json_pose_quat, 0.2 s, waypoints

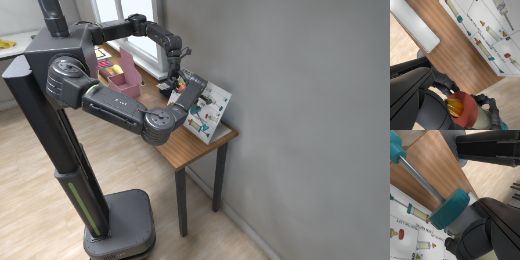R 531 -25 1111, 51 64 -57, -79 9 -61, 0, tips 13 31 101, 17 47 103, 4 35 98, -10 40 100, -23 54 91. L 489 19 1183, 29 -78 -56, 40 -43 81, 56, tips 11 -2 105, 21 -70 105, 5 -70 106, -9 -35 48, -18 -35 43. Base. Camera 283 -918 1725, 21 74 -64, 96 -27 0
{"right": {"position": [0.531, -0.025, 1.111], "rotation": [0.464, -0.676, 0.573, 0.013], "gripper": 0.000, "thumb": [0.013, 0.031, 0.101], "index": [0.017, 0.047, 0.103], "middle": [0.004, 0.035, 0.098], "ring": [-0.010, 0.040, 0.100], "little": [-0.023, 0.054, 0.091]}, "left": {"position": [0.489, 0.019, 1.183], "rotation": [0.468, 0.846, 0.252, 0.030], "gripper": 0.056, "thumb": [0.011, -0.002, 0.105], "index": [0.021, -0.070, 0.105], "middle": [0.005, -0.070, 0.106], "ring": [-0.009, -0.035, 0.048], "little": [-0.018, -0.035, 0.043]}, "base": [0.000, 0.000, 0.000]}

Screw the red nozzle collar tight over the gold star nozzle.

{"right": {"position": [0.531, -0.025, 1.112], "rotation": [0.464, -0.676, 0.573, 0.012], "thumb": [0.013, 0.051, 0.093], "index": [0.017, 0.038, 0.101], "middle": [0.004, 0.033, 0.097], "ring": [-0.010, 0.039, 0.100], "little": [-0.023, 0.053, 0.091]}, "left": {"position": [0.488, 0.017, 1.183], "rotation": [0.427, 0.623, 0.626, -0.197], "gripper": 0.062, "thumb": [0.012, -0.002, 0.105], "index": [0.021, -0.076, 0.105], "middle": [0.006, -0.077, 0.105], "ring": [-0.009, -0.034, 0.053], "little": [-0.017, -0.033, 0.048]}}
